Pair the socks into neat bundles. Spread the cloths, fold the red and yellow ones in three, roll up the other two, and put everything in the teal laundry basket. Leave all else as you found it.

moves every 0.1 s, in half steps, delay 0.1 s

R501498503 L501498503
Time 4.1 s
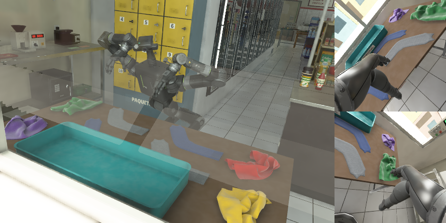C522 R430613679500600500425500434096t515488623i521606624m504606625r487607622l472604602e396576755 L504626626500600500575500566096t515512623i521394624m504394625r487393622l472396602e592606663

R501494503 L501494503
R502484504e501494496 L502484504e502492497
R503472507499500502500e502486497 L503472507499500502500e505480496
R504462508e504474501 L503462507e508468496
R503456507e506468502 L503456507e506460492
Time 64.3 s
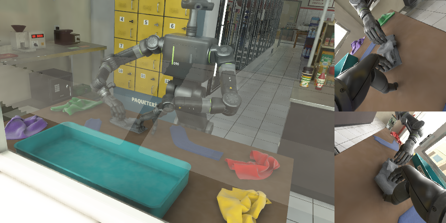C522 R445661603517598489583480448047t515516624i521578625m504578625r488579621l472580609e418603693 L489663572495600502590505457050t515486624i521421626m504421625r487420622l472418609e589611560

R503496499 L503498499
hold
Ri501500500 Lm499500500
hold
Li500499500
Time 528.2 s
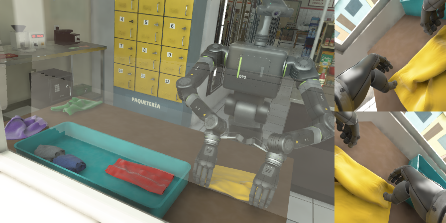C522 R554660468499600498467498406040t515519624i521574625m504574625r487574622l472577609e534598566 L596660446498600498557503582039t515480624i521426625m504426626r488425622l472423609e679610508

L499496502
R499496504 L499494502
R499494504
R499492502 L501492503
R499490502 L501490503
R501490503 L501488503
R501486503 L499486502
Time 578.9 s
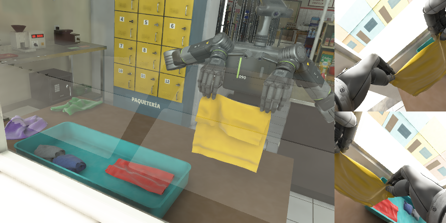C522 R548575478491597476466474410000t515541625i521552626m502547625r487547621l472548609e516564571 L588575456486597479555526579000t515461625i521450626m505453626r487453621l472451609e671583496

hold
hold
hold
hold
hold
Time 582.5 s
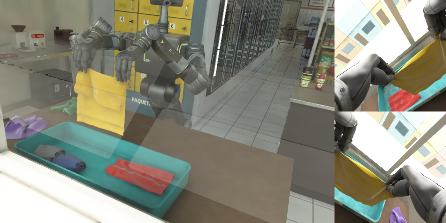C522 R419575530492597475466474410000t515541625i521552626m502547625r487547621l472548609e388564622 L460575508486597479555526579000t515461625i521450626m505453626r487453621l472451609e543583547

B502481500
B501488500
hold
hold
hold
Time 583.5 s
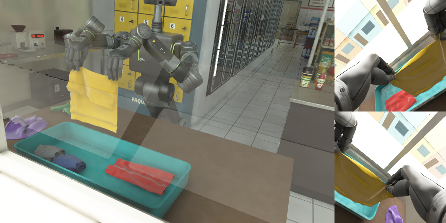C522 R411575533491597476466474410000t515541625i521552626m502547625r487547621l472548609e380564626 L452575511486597479555526579000t515461625i521450626m505453626r487453621l472451609e534583551

hold
hold
hold
hold
hold
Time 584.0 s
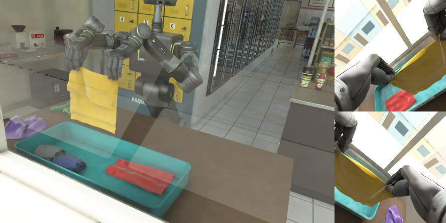C522 R411575533491597476466474410000t515541625i521552626m502547625r487547621l472548609e379564626 L452575511486597479555526579000t515461625i521450626m505453626r487453621l472451609e534583551

hold
hold
hold
hold
hold
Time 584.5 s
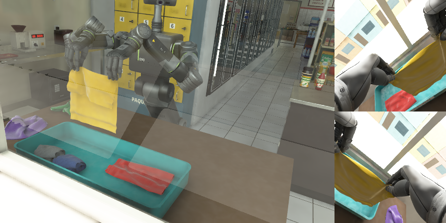C522 R411575533491597476466474410000t515541625i521552626m502547625r487547621l472548609e379564626 L452575511486597479555526579000t515461625i521450626m505453626r487453621l472451609e534583551

hold
hold
R494498494 L494498494
R488498482 L488498482
R481500470 L481498470499500502500
R478502461497500501500 L477498463
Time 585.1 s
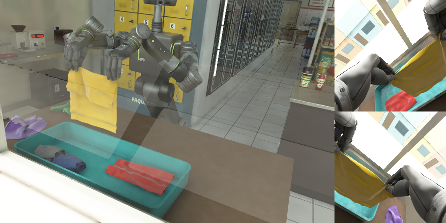C522 R410575531491597476466474410000t515541625i521552626m502547625r487547621l472548609e380564625 L451575509486597479555526579000t515461625i521450626m505453626r487453621l472451609e533582551

R475506459 L475498459497500501500
R475508462 L475496462497500501500
R479508464499500502500 L479496464
R480510465 L479500464498500503500
R477516465497500501500 L479510464
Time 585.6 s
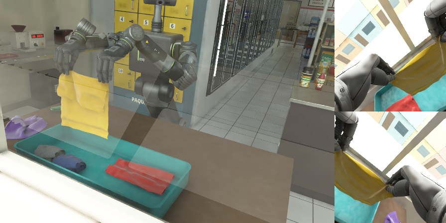C522 R404577520491596475466474410000t515541625i521552626m502547625r487547621l472548609e384565621 L445575499485596478555526579000t515461625i521450626m505453626r487453621l472451609e527579551

R477524465 L477520465
R481532468 L480532469
R484536474 L484538474
R488538482 L490542483
R494540491500500500500e505512496 L494540491501500498500
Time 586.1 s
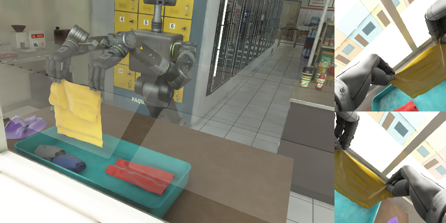C522 R399585511491596475466473410000t515541625i521552626m502547625r487547621l472548609e388567618 L439582489484596478555527579000t515461625i521450626m505453626r487453621l472451609e522580552

R498544496503500499500 L498546496
R497546498 L498548496501500498500
R498548499503500499500 L498548499502500497500
R500548500504500498500 L499546502504500498500
R503544507504500498500 L501542506504500498500
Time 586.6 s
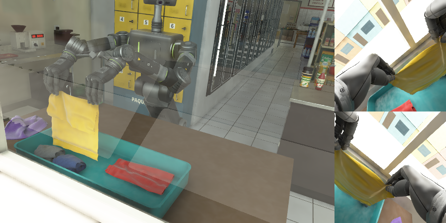C522 R397597509491597476466475409000t515541625i521552626m502547625r487547621l472548609e389572618 L438594487486597479556525579000t515461625i521450626m505453626r487453621l472451609e521585553

R505540513504500498500 L507540512504500498500
R508536520506500499500 L510536521504500498500
R514536526506500499500 L513538528505500496500e519518503
R516536533507500497500 L515534532505500496500
R517534536 L518534534505500496500
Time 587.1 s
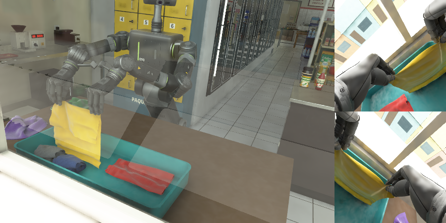C522 R399608512493598481466480408000t515541625i521552626m502547625r487547621l472548609e388578619 L440606491488598483556521580000t515461625i521450626m505453626r487453621l472451609e524591554

R517534538507500497500 L520534538505500496500
R519534537507500497500 L517534538505500496500
R517534536507500497500 L517534536505500496500
R516534533506500499500e488512514 L516534533505500496500
R515534532506500499500e489512512 L516534533505500496500
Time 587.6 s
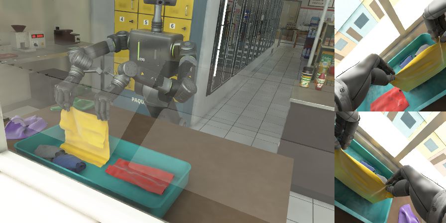C522 R404618521495599486465485407000t515541625i521552626m502547625r487547621l472548609e385584624 L444615500491599487556515581000t515461625i521450626m505453626r487453621l472451609e531597556

R515534532507500497500 L515534532507500497500
R515534532507500497500 L516532530507500497500
R515534532507500497500 L515534532506500494500
R515534532507500497500 L515534532506500494500
R516532530507500497500 L515532532505500496500
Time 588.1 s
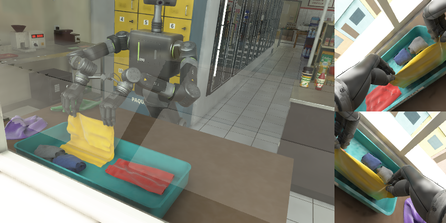C522 R408628529497600491465491407000t515541625i522552626m502547625r487547621l472548609e383588627 L449625508495600492557509582000t515461625i521450626m505453626r487453621l472451609e536603558

R515530527507500497500 L514530529505500496500
R512526525 L512526525504500498500
R508518520503500499500 L509518518504500498500
R504512515503500499500 L507512514
R504506508
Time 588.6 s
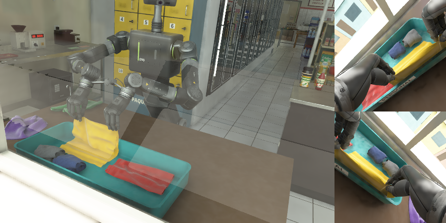C522 R411635535498600496465496407000t515541625i522552626m502547625r487547621l472548609e382592630 L452633514497600497557504582000t515461625i521450626m505453626r487453621l472451609e539607561

hold
hold
R501496503
hold
hold
hold
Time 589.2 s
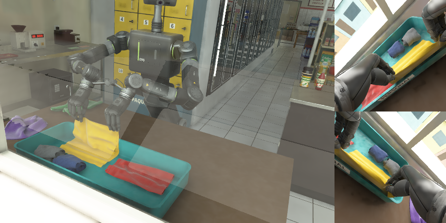C522 R412636536499600497465497407000t515541625i522552626m502547625r487547621l472548609e382593630 L453633515498600497557504582000t515461625i521450626m505453626r487453621l472451609e540608561

R496500495501500498500 L495500497501500498500
R492504487 L492504490504500498500
R489508481504500498500 L489510481504500498500
R487512477 L485512475504500498500
R487514477503500499500 L485516475
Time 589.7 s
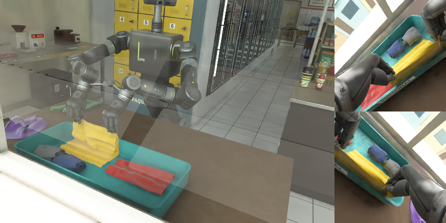C522 R410638533500600499465499407000t515541625i522552626m502547625r487547621l472548609e383593629 L451635512499600499557501582000t515461625i521450626m505453626r487453621l472451609e537607561

R486518478 L487520477
R489520481 L487522479
R491524482 L489524481
R490526483 L489526481
R490526483 L489526481
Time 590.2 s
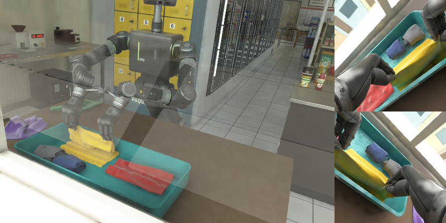C522 R407644527500600500465500406000t515541625i522552626m502547625r487547621l472548609e388594625 L447641505500600500557500582000t515461625i521450626m505453626r487453621l472451609e531606561

R490524483e516498487 L489526481
R491522482 L489524481
R489518481500500500500 L489522478501500498500
R491520482501500498500 L489522478
R491518482503500499500 L489522478501500498500
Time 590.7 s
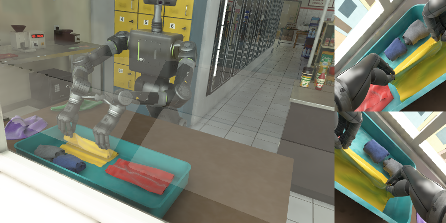C522 R404650522500600501465501406000t515541625i522552626m502547625r487547621l472548609e392594622 L444649499501600501557499582000t515461625i521449626m505453626r487453621l472451609e525606561

R489520481503500499500 L487522477501500498500
R489518481503500499500 L487522477501500498500
R490516483 L487522479503500499500
R491514484501500498500 L487518479503500499500
R490514486 L490514483501500498500
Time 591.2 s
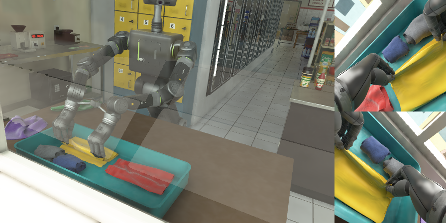C522 R401656517501600503465504406000t515541625i522552626m502547625r487547621l472548609e400594617 L441655493502600504557496582000t515461625i521449626m505453626r487453621l472451609e516603561

R493508488503502499500 L493510488
R496504495 L497508493
R500500500 L498502496500500500500
hold
hold
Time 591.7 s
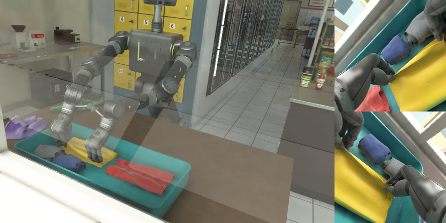C522 R400658514502600505464506407000t515541625i522552626m502547625r487547621l472548609e408592612 L439658490503600505557495582000t515461625i521449626m505453626r487453621l472451609e508599562

hold
hold
L502496504
R501496503
hold
R501494503
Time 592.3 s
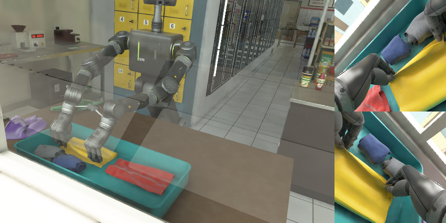C522 R400658514502600505464505407000t515541625i522552626m502547625r487547621l472548609e408592612 L439658490503600504557495582000t515461625i521449626m505453626r487453621l472451609e508599562

hold
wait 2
R501498503 L501498503
R500500500 L500500500
R499500497 L498500499
R496500495 L498500499
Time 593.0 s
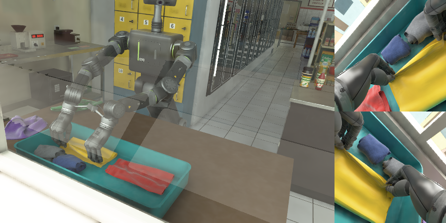C522 R400658514502600505464505407000t515541625i522552626m502547625r487547621l472548609e409592612 L439658490503600504557495582000t515461625i521449626m505453626r487453621l472451609e508599562

R496500495 L498500499
R497500498 L498500499
L500498500
R499498502 L500498500
hold
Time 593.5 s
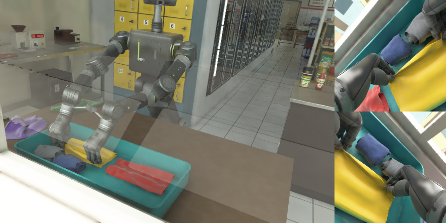C522 R399659512502600505464506407000t515541625i522552626m502547625r487547621l472548609e415589608 L439659489503600504557495582000t515461625i521449626m505453626r487453621l472451609e505597563

hold
hold
hold
hold
hold
R500496507
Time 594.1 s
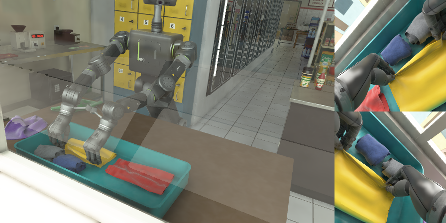C522 R399659512502600505464505407000t515541625i522552626m502547625r487547621l472548609e418588607 L438659488503600504557495582000t515461625i521449626m505453626r487453621l472451609e505597563

L503496507
hold
hold
hold
Rt504533483i498481491m502493496r500502500l500502500 L501496503t505466483i498519491m500508495r500498501l500498500
Rt502514493i499495497m501504499r500511501l498510501 Lt502485493i499502499m499495499r499489502l499491501
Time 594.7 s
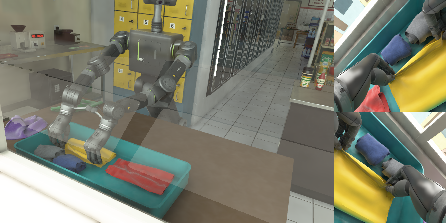C522 R399659512502600505464505407000t515541625i521552626m502547625r487547621l472548609e417589608 L439659489503600504557495582000t515461625i521449626m505453626r487453621l472451609e506597563

Rt501490499i500512500m500518501r500516501l499521501 Lt501508499i500487500m500484500r499478502l499480501
Rt500480500i500516500m501524503r500517500l501521500 Lt500517500i500482501m500479502r500479500l500479500
Rt500477501i500518499m501518500r501513499 Lt500522501i500482500m501484500r501486499l501487499
Rt500487501i500510499m502509499r500509499l502506499 Lt500513500i500489499m500490499l501493499
Rt500497500m501502499r500505500 Lt500504500i500497499m500496499
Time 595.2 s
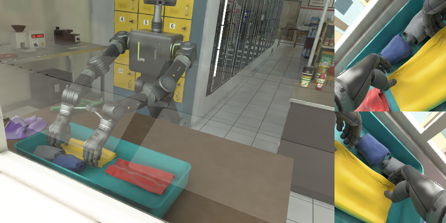C522 R399659512502600505464505407032t515523624i521570625m503570625r487568621l472572609e417589608 L439659489503600504557495582031t515477624i521430626m504432626r487429622l472429610e506597563

Rl500501500 Lt500499500
Ri500499500
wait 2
R501494506
L502494504
R500492507 L502492504
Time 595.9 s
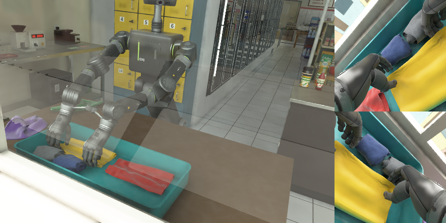C522 R399659512502600505464505407034t515522624i521571625m504571625r487571622l472573609e417589608 L439659489503600504557495582033t515477624i521429626m504429625r487428622l472426609e506597563

R501492506 L501492503
R501490506 L501490503
R502486504 L501486503
R500482507 L502482504
R500474507e470492509 L501474506
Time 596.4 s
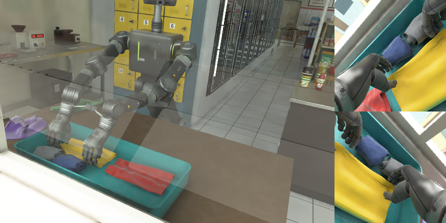C522 R399657512502600505464505407034t515522624i521571625m504571625r487571622l472573609e414589609 L439657489503600504557495582033t515477624i521429626m504429625r487428622l472426609e506597562

R502464508 L503464507
R505450511 L504452508
R507440514 L507442512
R507436519 L509436518e530488484
R510436524 L512434525
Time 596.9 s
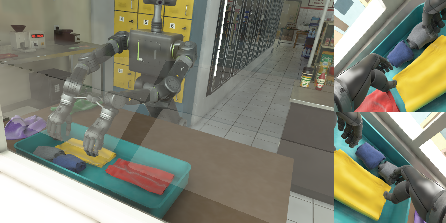C522 R400646514502600505464505407034t515522624i521571625m504571625r487571622l472573609e403587612 L440646490503600504557495582033t515477624i521429626m504429625r487428622l472426609e511597560

R514440529 L513440528
R515448532 L515452532
R514462529 L514464529
R512476525 L513474523
R508486517 L508484517
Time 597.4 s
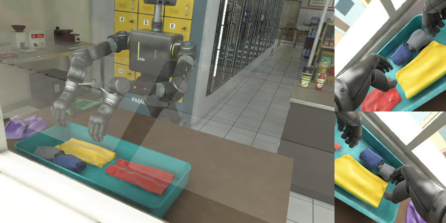C522 R403633520502600505464505407034t515522624i521571625m504571625r487571622l472573609e392583618 L443634497503600504557495582033t515477624i521429626m504429625r487428622l472426609e521597557

hold
hold
hold
hold
hold
R501496498 L499496502
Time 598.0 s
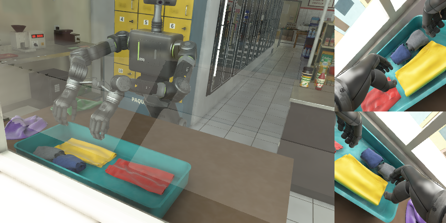C522 R404633522502600505464505407034t515522624i521571625m504571625r487571622l472573609e391583619 L444633498503600504557495582033t515477624i521429626m504429625r487428622l472426609e523597557

R501498498 L497496501
hold
hold
hold
hold
B497496500
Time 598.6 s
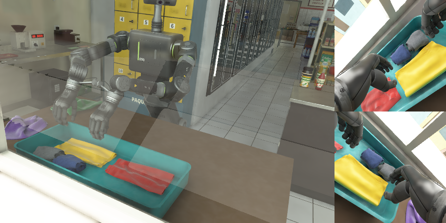C522 R404633521502600505464505407034t515522624i521571625m504571625r487571622l472573609e391583619 L443632498503600504557495582033t515477624i521429626m504429625r487428622l472426609e522597557

B492488500
B486479500
B481470500
B476463500
L498496506 B472456500
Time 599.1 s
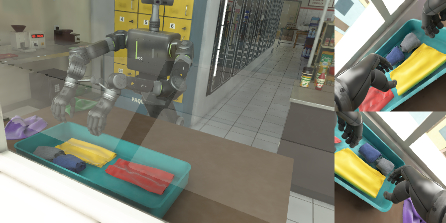C522 R398633531502600505464505407034t515522624i521571625m504571625r487571622l472573609e386583627 L438632508503600504557495582033t515477624i521429626m504429625r487428622l472426609e518597565

B468451500
B466446500
B464444499
B462442499
B462442500
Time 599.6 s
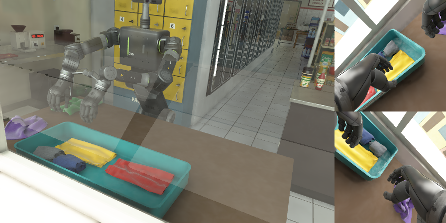C522 R382633560502600505464505407034t515522624i521571625m504571625r487571622l472573609e371583655 L422632537503600504557495582033t515477624i521429626m504429625r487428622l472426609e502597593

B463443500
B466446500
B467449500
B471454500
B474460500
